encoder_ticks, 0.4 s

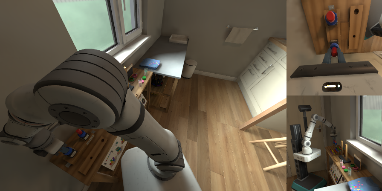R joints -70 22 107 0 51 108, 233 466 119, 0 1 -100, -62 -79 -1, 18. Torso joints 373. Base. Camera -1 125 644, 65 -19 -73, -29 -96 0
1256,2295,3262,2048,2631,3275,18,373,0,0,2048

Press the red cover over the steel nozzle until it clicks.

1256,2313,3269,2049,2610,3275,0,371,0,0,2048
